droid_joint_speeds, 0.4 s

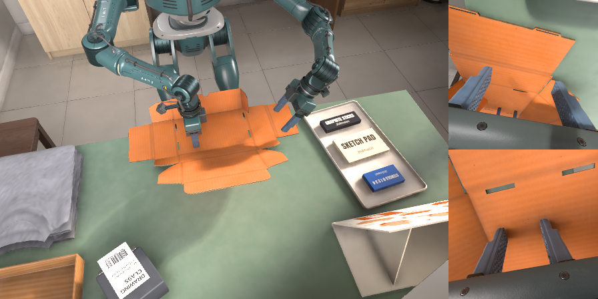R joints 83 15 -94 69 86 -82 -35, 540 -57 755, 1 1 -100, -100 0 -1, 44. L joints 57 42 -48 73 92 -87 -69, 543 228 782, 0 -55 -84, 100 0 -1, 80. Torso joints 266. Base. Camera 1289 -56 1617, -62 8 -78, 18 98 -5

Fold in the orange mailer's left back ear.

[0.00, 0.00, 0.00, 0.00, 0.00, 0.00, 0.00, 0.60, 0.45, -0.59, -0.06, -1.36, -0.13, -0.08, -0.67, 0.27, 0.000, 0.000, 0.000, 0.000]
